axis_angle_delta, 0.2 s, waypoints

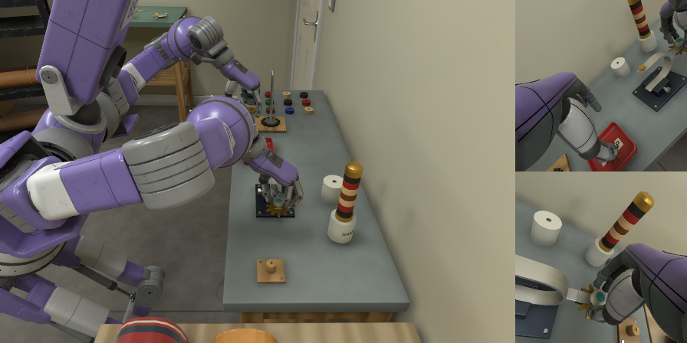R 523 -34 96, 0 0 -100, 96 -28 0, 29, tips 15 25 124, 24 68 125, 6 69 125, -10 40 66. L 442 236 185, 0 0 -100, -97 25 0, 38, tips 15 -11 124, 15 -83 125, 6 -43 74, -10 -40 66. Base. Camera 450 -661 629, 3 81 -59, 100 -2 2

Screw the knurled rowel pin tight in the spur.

right position: 0.0 -0.1 0.0; rotation: 0.00 0.00 1.00 48.3; gripper: 2.9; thumb: -0.1 0.0 0.0; index: 0.0 0.0 0.0; middle: 0.0 0.0 0.0; ring: 0.0 0.0 0.0
left position: 0.0 0.0 0.0; rotation: 0.92 -0.35 0.19 0.1; gripper: 3.8; thumb: 0.0 0.0 0.0; index: 0.0 0.0 0.0; middle: 0.0 0.0 0.0; ring: 0.0 0.0 -0.1
base: 0.0 0.0 0.0
